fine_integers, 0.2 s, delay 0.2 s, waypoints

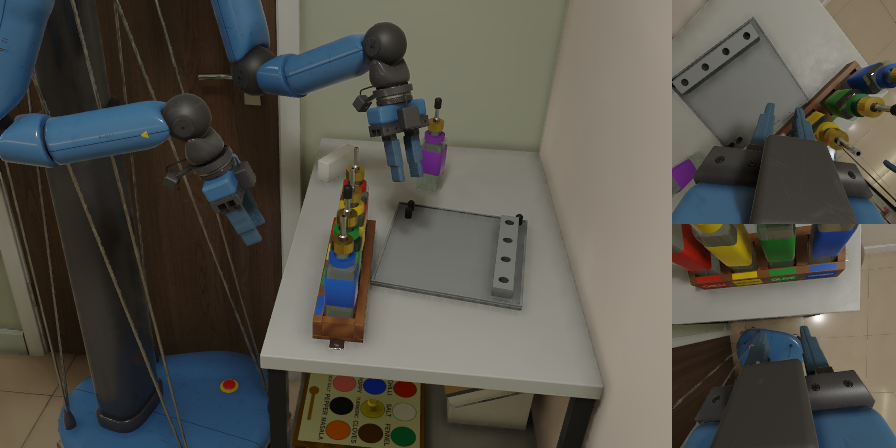R 311 -131 130, 40 14 -91, 32 -95 0, 45. L 533 38 195, 32 -28 -91, -66 -76 0, 28. Base. Camera 771 -1067 807, -26 80 -54, 94 33 2
31109,-13132,12950,-29586,-4900,-6606,4484,53313,3827,19508,27404,-10219,6058,2757,0,0,0

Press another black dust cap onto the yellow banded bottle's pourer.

31061,-13130,12989,-29616,-4871,-6450,4485,52536,15202,10508,27673,-9706,6125,2757,-10,-33,-3
